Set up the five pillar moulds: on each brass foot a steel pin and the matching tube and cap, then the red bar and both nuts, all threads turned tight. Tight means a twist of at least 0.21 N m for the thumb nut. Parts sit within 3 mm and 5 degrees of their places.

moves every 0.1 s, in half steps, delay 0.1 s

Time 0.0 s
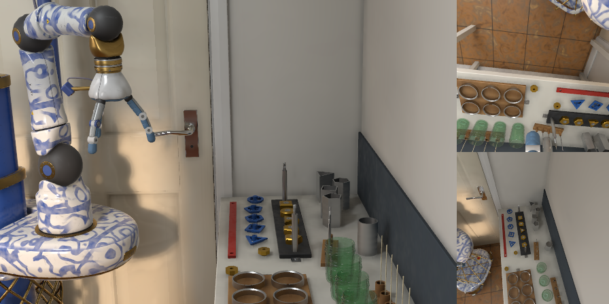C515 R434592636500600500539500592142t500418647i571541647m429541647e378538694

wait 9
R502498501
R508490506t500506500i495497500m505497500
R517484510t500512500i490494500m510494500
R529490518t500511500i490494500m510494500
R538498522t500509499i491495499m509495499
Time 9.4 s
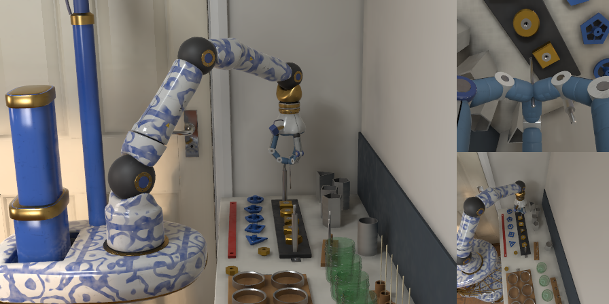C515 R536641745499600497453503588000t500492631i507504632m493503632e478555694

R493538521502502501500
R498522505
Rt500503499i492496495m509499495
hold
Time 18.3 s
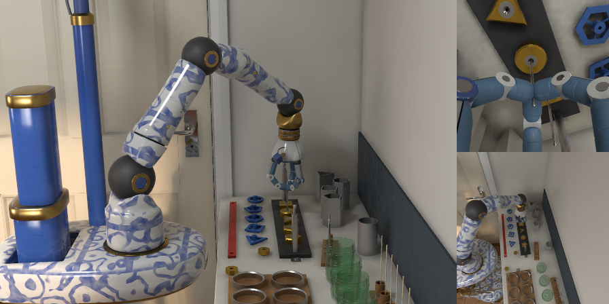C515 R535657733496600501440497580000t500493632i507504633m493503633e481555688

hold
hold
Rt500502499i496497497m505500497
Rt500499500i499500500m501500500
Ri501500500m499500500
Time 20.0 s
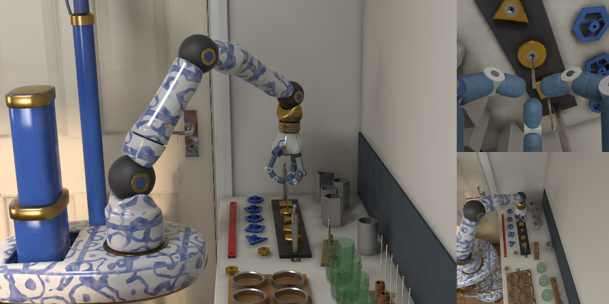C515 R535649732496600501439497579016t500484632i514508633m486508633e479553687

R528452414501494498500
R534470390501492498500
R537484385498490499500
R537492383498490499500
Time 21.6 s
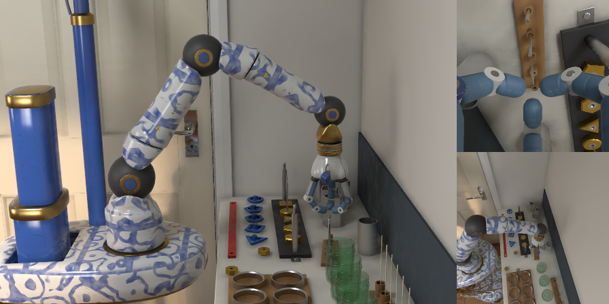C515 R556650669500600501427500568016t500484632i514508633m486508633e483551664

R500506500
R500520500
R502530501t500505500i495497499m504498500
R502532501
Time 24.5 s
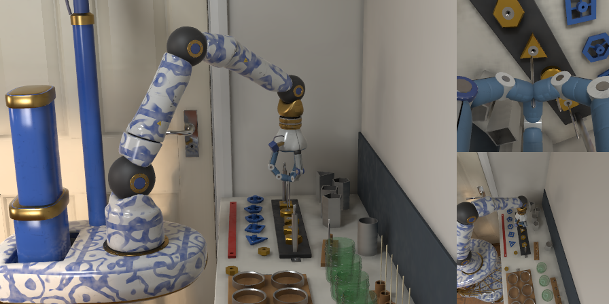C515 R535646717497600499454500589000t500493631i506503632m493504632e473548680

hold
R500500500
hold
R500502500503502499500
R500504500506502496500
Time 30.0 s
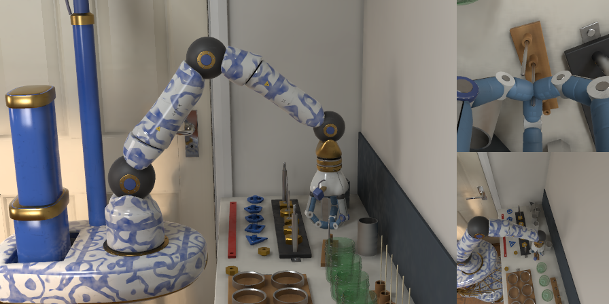C515 R555657661501600501440500580000t500492633i507504634m492504633e485552662

Rt500505497i493496495m507496495
R500496500t500504497
R500480500i493497495
R497458501
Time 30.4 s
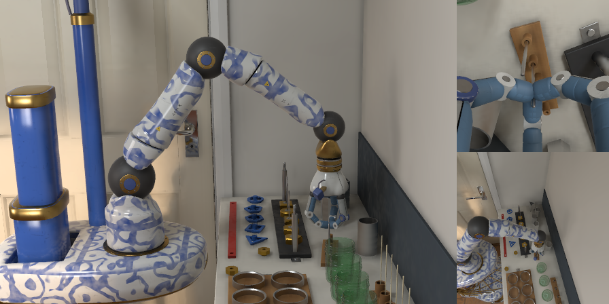C515 R555657661501600501440500580000t500493631i507503632m493504632e485552662

R492434514500506500500
R483418534499512502500
R467430568499518502500
R451454599499524502500
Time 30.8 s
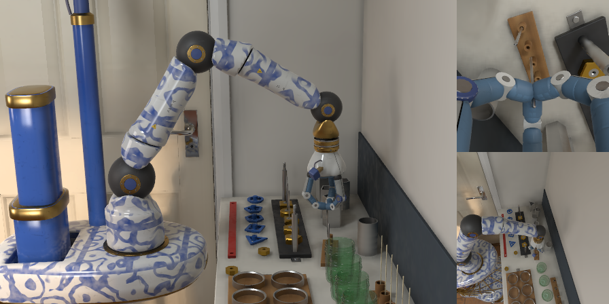C515 R553644665501600500444500583000t500493631i507503632m493504632e478548664

R442478614497528501500
R439496615497528501500
R448518601499524502500
R458536582499518502500
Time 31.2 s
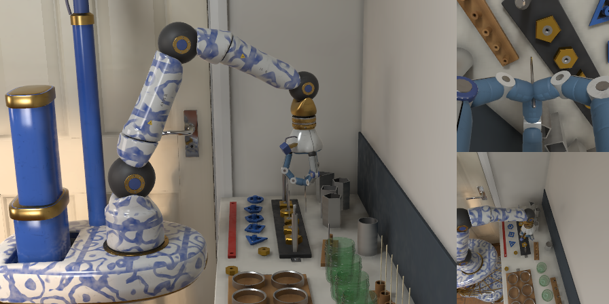C515 R541638688501600498461502592000t500493631i507503632m493504632e468544670

R475544550501512503500
R488542521
R498526505502502501500
hold
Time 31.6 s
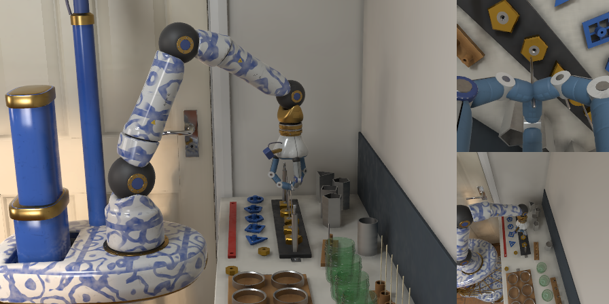C515 R535647700499600498471502596000t500493631i507503632m493504632e469545674

hold
hold
hold
R501504498504500500500
R502508496510500502500
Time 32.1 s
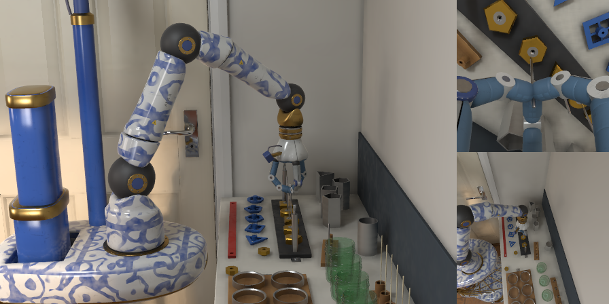C515 R535648701499600498471502596000t500493631i507503632m493504632e470545674

R502514496
R501522498t500503498i493499495m507497495
R500526500
R500524500
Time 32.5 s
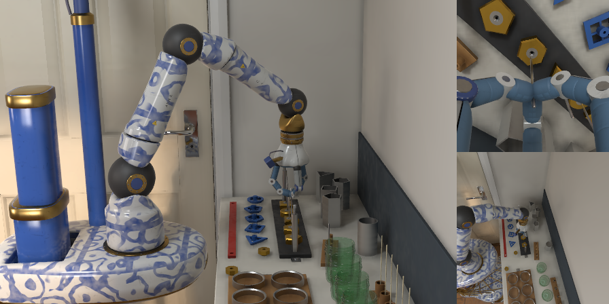C515 R535651700498600502471497596000t500493631i507503632m493504632e471546673

R500524500
R500522500
R498514499
hold
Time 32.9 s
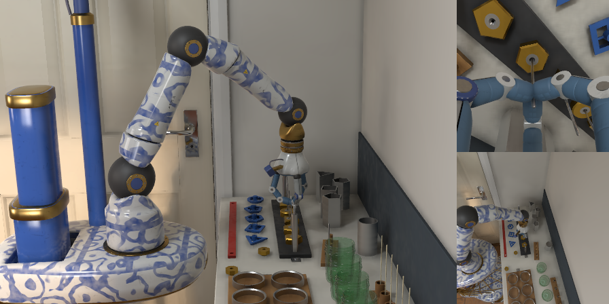C515 R535656700498600502471497596000t500493631i507503632m493504632e474547674

hold
hold
Rt500502499i496499498m503498498
Rt500499500i499500500m501500500
Ri501500500m499500500
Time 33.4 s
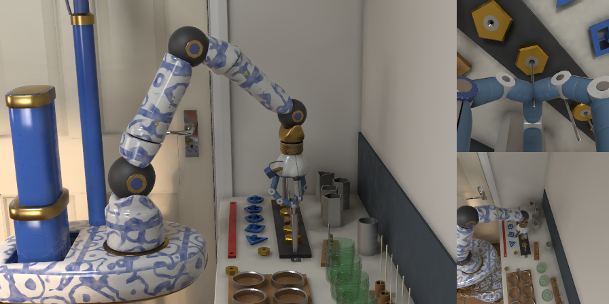C515 R535657700498600502471497596000t500493631i507503632m493504632e474547674

Rt500498500i502501500m499501500
Rt500498499i502501499m498501499
Rt500497500i503502500m497502500
Rt500494500i505503500m495503500
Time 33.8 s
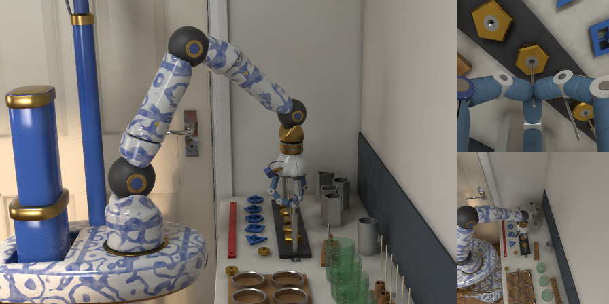C515 R535657700498600502471497596003t500491632i509504632m491505632e474547674

Rt500495501
Rt500496501i503502500
hold
R500488500
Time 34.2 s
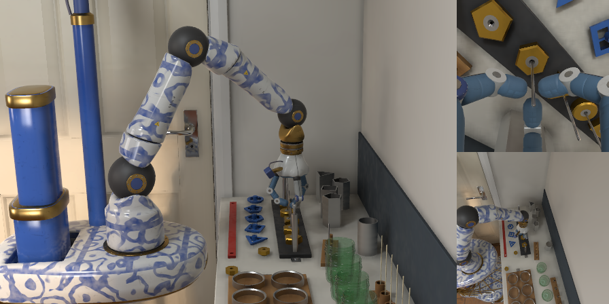C515 R535657700498600502471497596014t500485632i513507632m487507632e474547674

R500466500
R506444487500506500500
R516428464500516500500
R529432432500530500500
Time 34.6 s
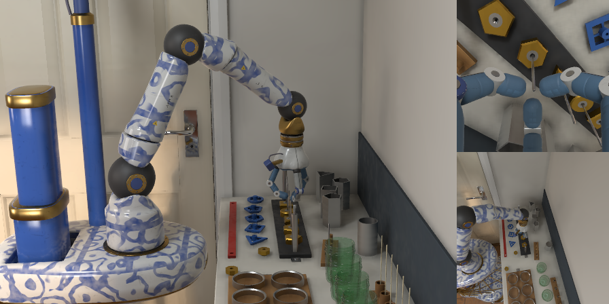C515 R535650699498600502473497596015t500484633i514508632m487507632e471545673

R540456397498544499500
R550480375497554501500
R552496370497556501500e531512485
R549512377496552498500
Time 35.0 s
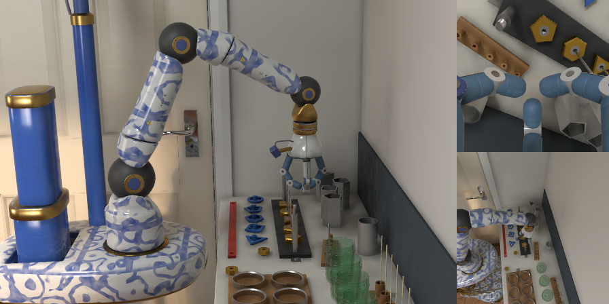C515 R544640679499600502504498600015t500484633i514508632m487507632e470545667

R543530394496544498500
R532542424498532499500
R516546459498518499500
R504536486
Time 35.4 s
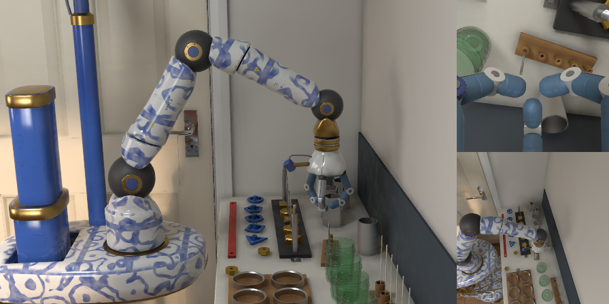C515 R553645656499600501536499593015t500484633i514508632m487508632e480549664

R501518498
hold
hold
hold
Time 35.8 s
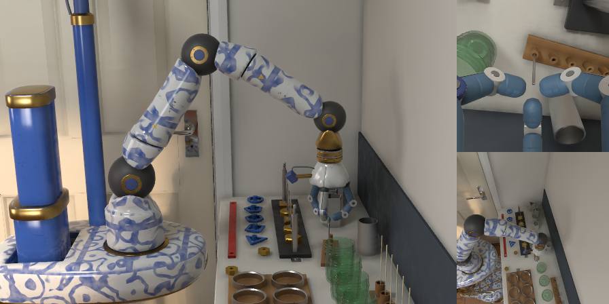C515 R554650654500600501539499592015t500484633i514508632m487508632e482551664

hold
R499514502
R499528502t500503500i498499500m502499500
R500532500t500505500i496498500m504498500
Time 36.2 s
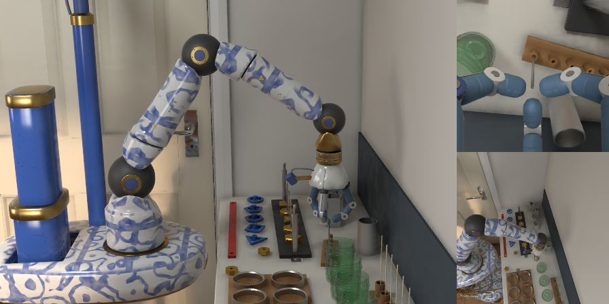C515 R554652654500600501539499592015t500484633i514508632m487507632e483551664

R500528500t500505500
R500518500t500505500i496498500m504498500
Rt500505500i496498500m504498500
R500502500t500505500i496498500m504498500
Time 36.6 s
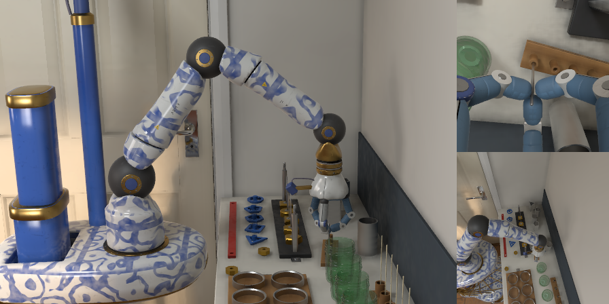C515 R554657654500600501539499592004t500491633i509505632m491505633e485552664

R500500500t500504500i496498500m504498500
Rt500501499i499499499m501499499
Rt500502497i496498496m504498496
Rt500504496i493496494m507496494
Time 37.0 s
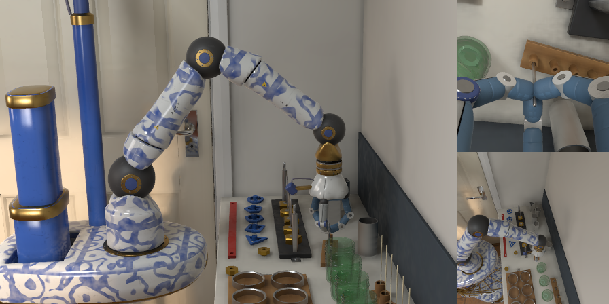C515 R554657654500600501539499592000t500493633i508504633m492504633e485552664

Rt500505496m507496494
R500496500
R500478500
R497456503
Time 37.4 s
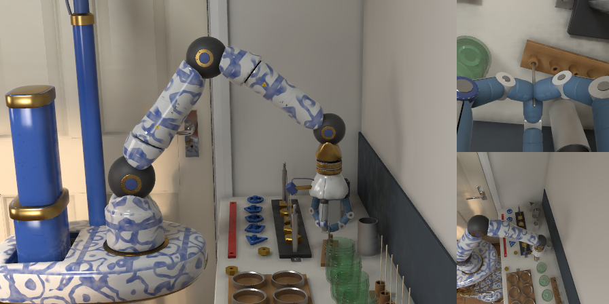C515 R554657654500600501539499592000t500493632i507504632m493504632e485552664

R485438519500504500500
R471430544500510500500
R452446577499514502500
R437472601498518504500
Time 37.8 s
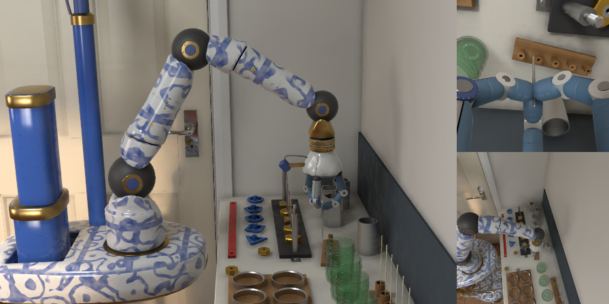C515 R549643661501600500543499590000t500493632i507504632m493504632e477548665

R436496603500518504500
R443512588501514503500
R463528558501508503500
R482534529501504503500
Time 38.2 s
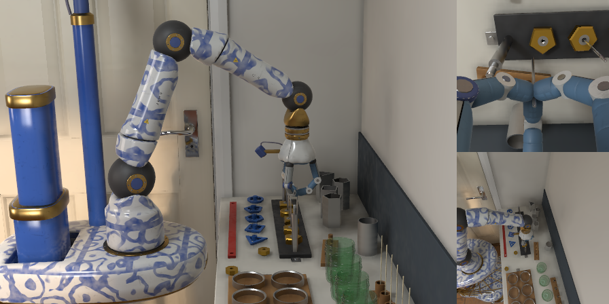C515 R536643682499600500553501585000t500493632i507504632m493504632e466543670

R493524510
hold
hold
hold
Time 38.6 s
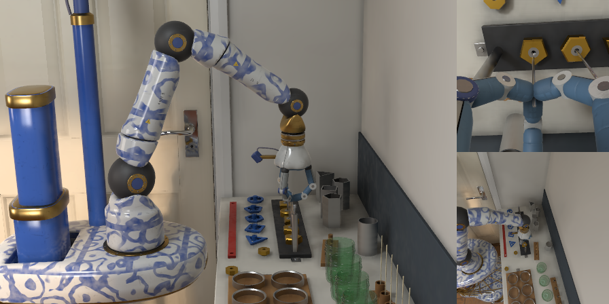C515 R534647684498600500554501584000t500493632i507504632m493504632e467543671

R501512498502500496500
R501524498502500495500
R501526498
R500526500
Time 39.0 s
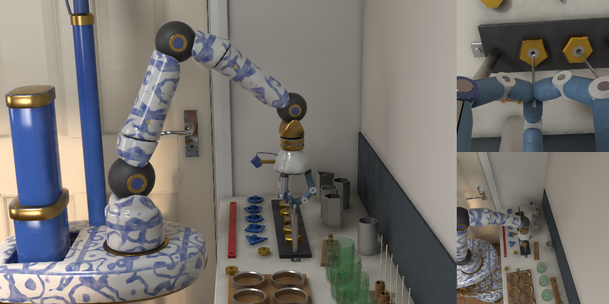C515 R535651684500600501555499584000t500493632i507504632m493504632e467544671

R500528500
R500524500
R500514500
R500504500
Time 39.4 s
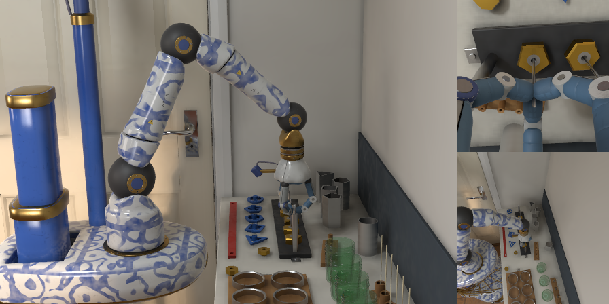C515 R535656684500600501554499584000t500493632i507504632m493504632e470545672

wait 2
Rt500503498i496498497m504498497
Rt500500499i499500500m501500500
Rt500499500i501500500m499500500
Rt500498500i502501500m498501500
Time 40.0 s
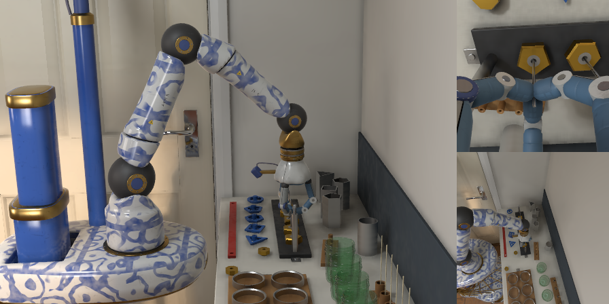C515 R535657684500600501554499584000t500493632i508504633m492504633e470545672

Rt500497500i502501500m498501500
Rt500497500i503502500m497502500
Rt500493500i505503500m495503500
hold
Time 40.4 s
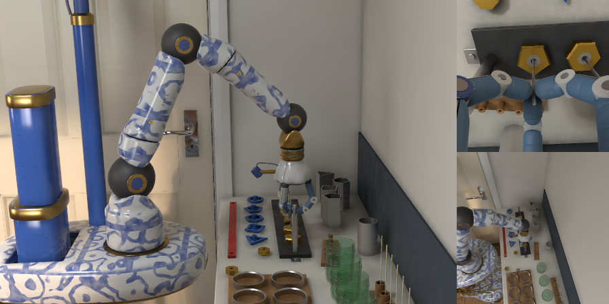C515 R535657684500600501554499584007t500489632i510506633m490506633e470545672

hold
hold
R500488500
R500464500
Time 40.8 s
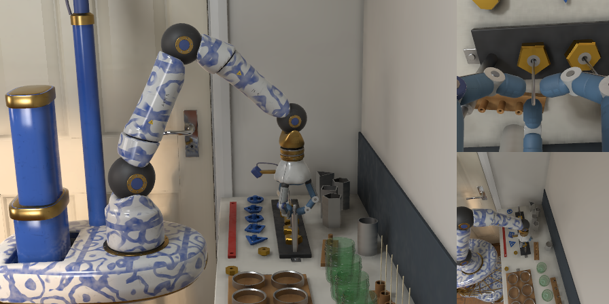C515 R535656684500600501554499584016t500484632i514508633m486508633e470545672

R501448513
R502444540
R501462555
R500494553
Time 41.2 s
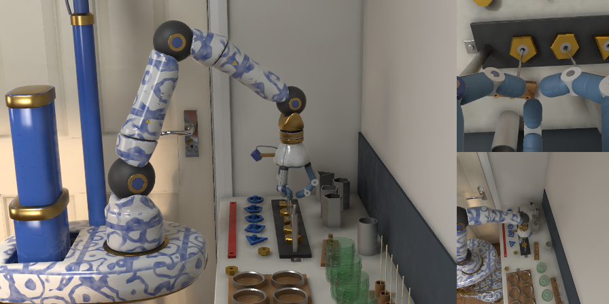C515 R535646689501600501554499584016t500484632i514508633m486508633e466543671

R500510533
R500508515500500500500
hold
hold
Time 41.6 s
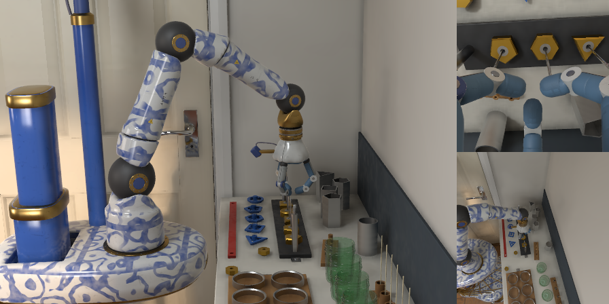C515 R535647696500600501554499584016t500484632i514508633m486508633e467544674

hold
Rt500497503i502501503m498501503
Rt500484511i514508511m486508511
Rt500462517i535520517m465520517
Rt500444511i545526512m455526512
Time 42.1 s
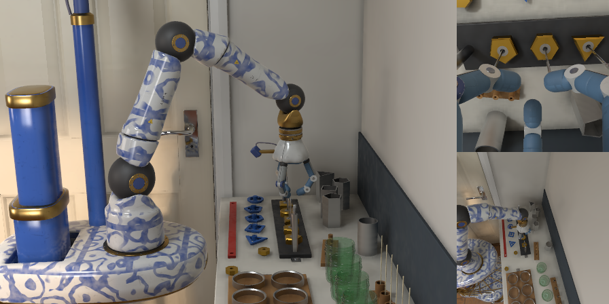C515 R535647695500600501554499584035t500474640i522512640m478512640e467544674

Rt500453503i540523503m460523503
Rt500471497i526515497m474515497
hold
hold
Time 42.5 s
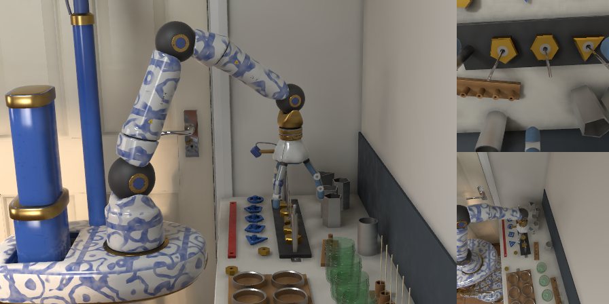C515 R535647695500600501554499584141t500420647i568539648m432539648e467544674

hold
R500494500
R500490500t500504500i498499500m502499500
R501486498t500510500i494496500m506496500
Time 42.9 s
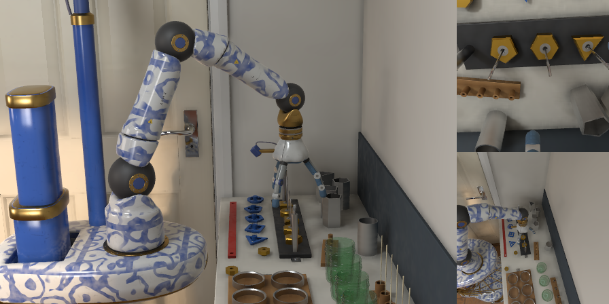C515 R535646695500600501554499584142t500418647i570540647m430540647e467544674

R502484501t500512500i491495500m509495500
R501482503t500510499i491495499m509495499
R503482503500502500500t500507500i492495499m508496499
R506482507t500506500i491495499m509495499
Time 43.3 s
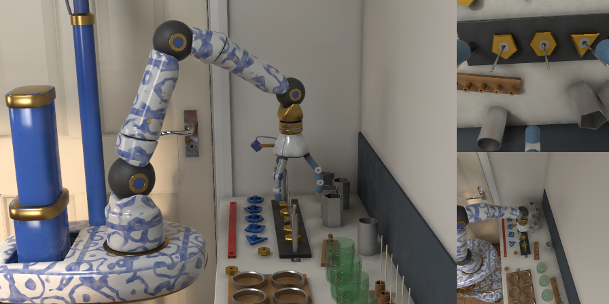C515 R535642696500600501555499584121t500431647i560534647m440534647e466543673

R509480513t500505500i490495500m510495500
R513482519500502500500t500506500i489494500m510494500
R516484523t500507500i489494500m510494500
R518486528500502500500t500508500i490494500m510494500
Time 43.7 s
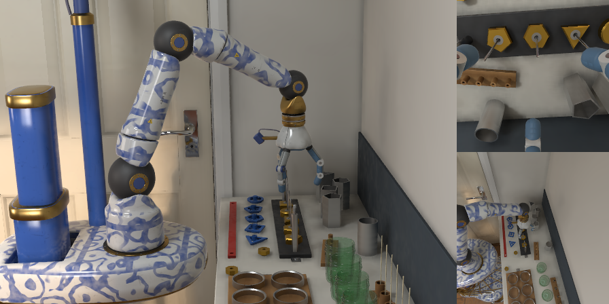C515 R537638699500600501556499583099t500439647i548528647m452528647e466544674

R521488531500504500500t500508500i490494500m510494500e516510523
R525492533500504500500t500508500i490494500m510494500
R524494535500504500500t500508500i496497500m504497500
R526496536500504500500t500508500i496498500m504497500
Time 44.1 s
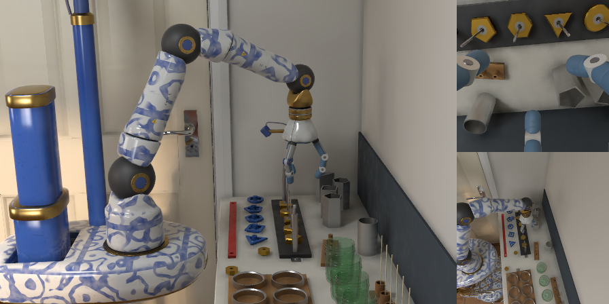C515 R542636706500600500558500582074t500449647i536521647m464521647e470546678

R526498536500504500500t500511500
R526500536501504498500t500506499i490495498m510495498
R524500535501504498500t500501500i499499500m501500500
R524500535500506500500t500501500i500499500m501500500
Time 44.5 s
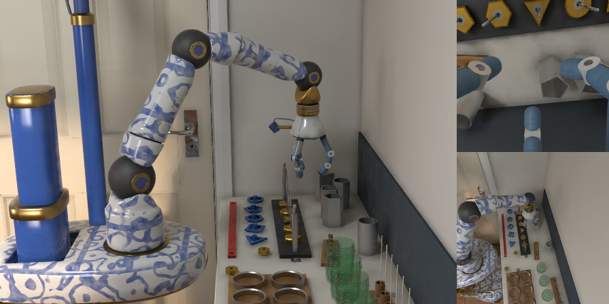C515 R548636714500600500561500580058t500459646i530518646m469518646e475550683

R524502535t500503500i504502501m497502501
R526502536501504498500
R526504536501506498500
R524506535
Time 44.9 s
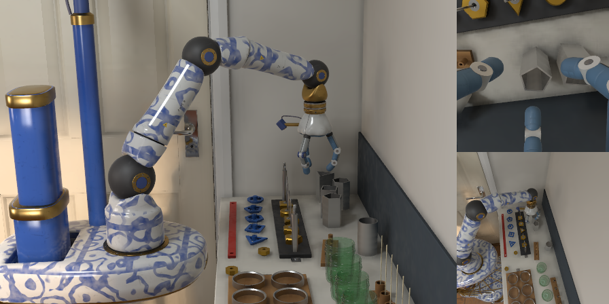C515 R554636722500600500564500577061t500461646i533519647m467519647e481555687

R524508535500504500500
R524510535502504501500
R524514535503504499500
R523518532501504498500
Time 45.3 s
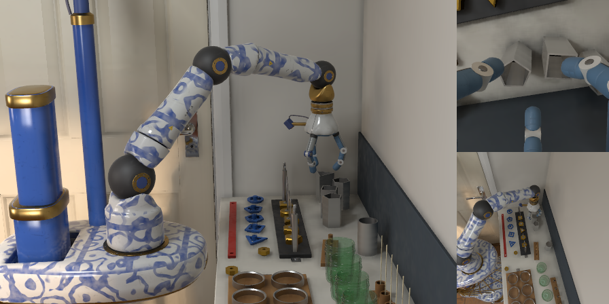C515 R559638730500600500566500575061t500461646i533519647m467519647e487561692

R520520529
R518522523500502500500
R513524519501504498500
R509524515
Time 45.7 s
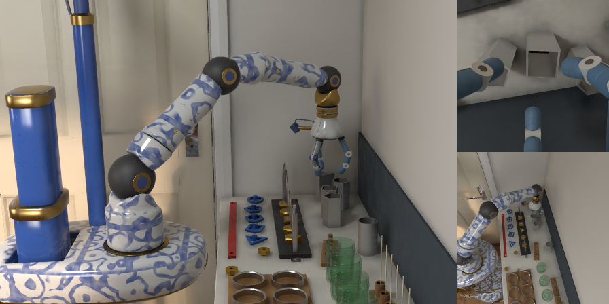C515 R563643736500600500568500573061t500461646i533519647m467519647e492568697

R507522510
R504522506502502501500
R503520503
R502516501
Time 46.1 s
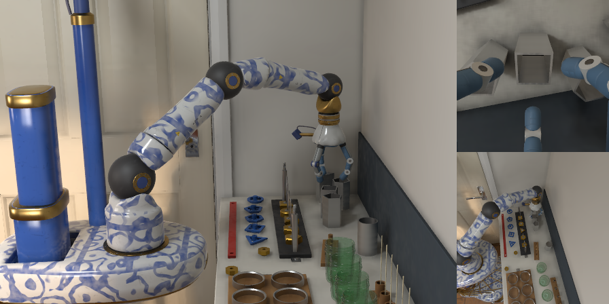C515 R564648738500600501569499572061t500461646i533519647m467519647e494572699

R500514500
R500514500
R500512500
hold
